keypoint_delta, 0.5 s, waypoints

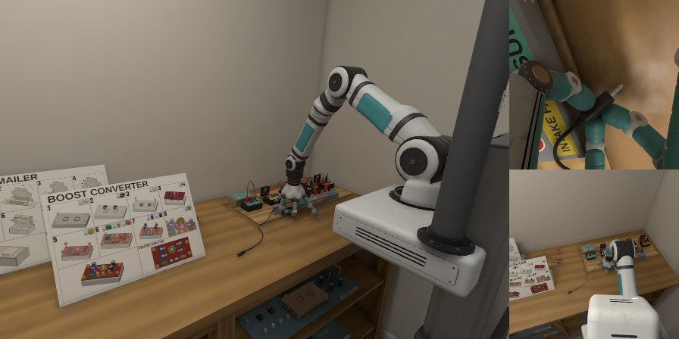R 198 545 1186, 4 99 13, -55 14 -82, 11, tips 0 -13 132, 106 -35 135, 9 12 133, -7 11 132, -107 -34 135. Base. Camera 570, 1 28 96, 100 -4 0

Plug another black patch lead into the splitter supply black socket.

R468430520503501489509498513t500502499i501500499m500498499r500497498l500500500 B500500500
